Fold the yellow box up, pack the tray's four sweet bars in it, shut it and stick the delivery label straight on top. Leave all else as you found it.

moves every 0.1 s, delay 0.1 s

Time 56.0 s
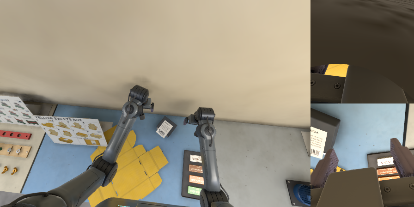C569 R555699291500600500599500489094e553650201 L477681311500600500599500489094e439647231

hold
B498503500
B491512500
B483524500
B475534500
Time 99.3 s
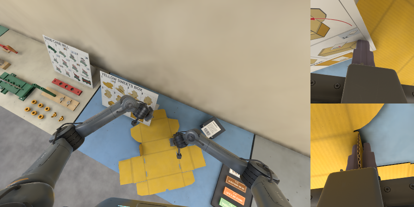C569 R537735266498600505598501520012e600637226 L491706308516597520556508417000e412632260

R498499502 L487498468499499500536
R498497499 L485500464498493500500
R500489499 L489503466497486500500e490506482
R501471499e507495501 L492505469496480501500
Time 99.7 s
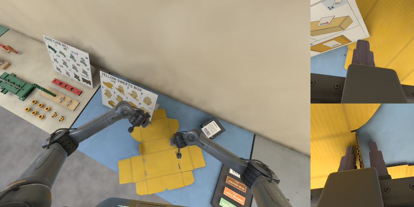C569 R536734267499600507598500519026e601637226 L487705297515597520559507420003e406634254

R499455501500500500514e507494503 L492507470494475501500
R497450506501500502500e503495506 L493508469493472500500
R494456511502498504500 L493508468493472501500
R489474517506493511500 L493509467493472501500e508511484
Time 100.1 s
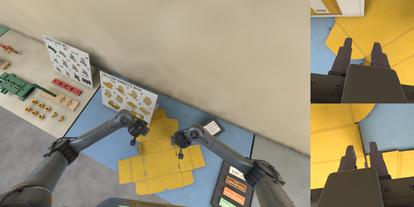C569 R536718268497600508598501519026e604635227 L483708283508598516584502446036e407639245

R485489523510489519500 L494508467494472501500e502503494
R482497527512488523500 L493508466494472501500e496494510
R480497532513487524500 L492508466493472501500e493490518
R479497534514487524500 L491508467493471501500e494492513
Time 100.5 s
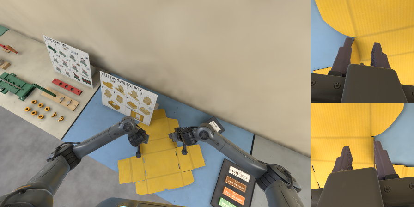C569 R530711277472594517592521534040e612631223 L481711268502600509599499485036e408641242

R480496533514487524500 L493508468493473500500e495496504
R480496531514487525500 L496505480496484500500e497499500
R480495532514488525500
R482495531514488524500 L500500500499499500500
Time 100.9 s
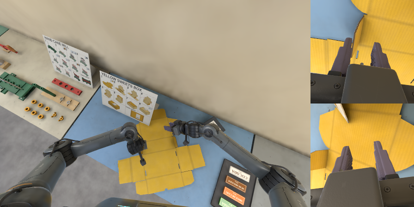C569 R520709291437573524571542556040e613630223 L478714256500600501598500521036e406638245

R482495528513488523500
R480498524511489520500
R477501521509492515500
R471506517505496509500
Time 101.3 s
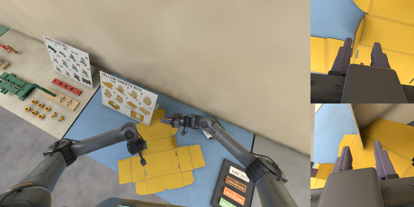C569 R512707303412543522543550575040e602634232 L478714256500600500598500522036e406638245

R469510511
R479507505 L500500500
R494503501500500499500
hold
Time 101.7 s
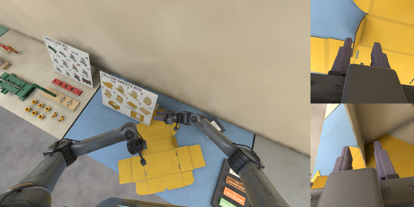C569 R500710308408534520536550579040e590636240 L477714256499600500598501522036e406638245

hold
R492502499 L497506501500502500500
R486505497499500500500 L494513501
R483506499 L495520500500501500500
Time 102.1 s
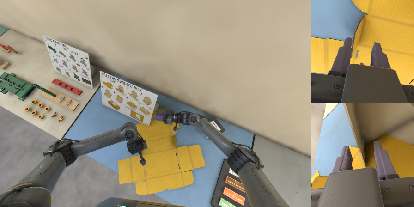C569 R500711308409535520536549579040e589636240 L478715256500600500598500521036e405638245

R483506502 L498525500
R484506504 L501528501
R483506504 L502529501
R484506503 L503524501
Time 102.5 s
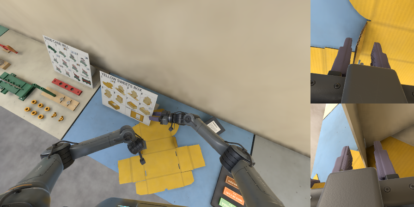C569 R492713308408535520536550579040e582638242 L476726256499600500598501520036e404638243

R487505503 L503519501
R491504502 L502513501
R494502502 L502508500
L501504500
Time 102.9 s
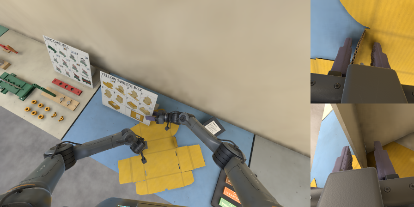C569 R487716309408535520536550579040e575638245 L477735256499600500598501520036e405639242

hold
hold
R500501500500500500460 L500500500500500500464
hold
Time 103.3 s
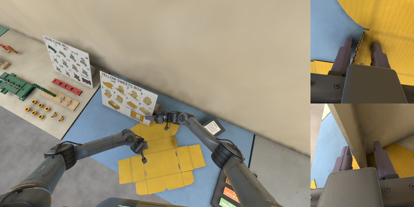C569 R486716310409535520536550579040e575638245 L478736256500600500598500520036e406640242

R500500500
hold
hold
hold
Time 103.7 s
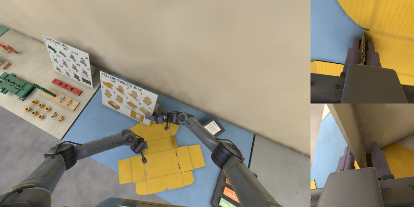C569 R486716310409535520536550579025e574638245 L478736256500600500598500520007e406640242

hold
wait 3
R502499502498501501500 L500500498
R502497503497501501500 L499500497
R503495504496501502500 L499501496
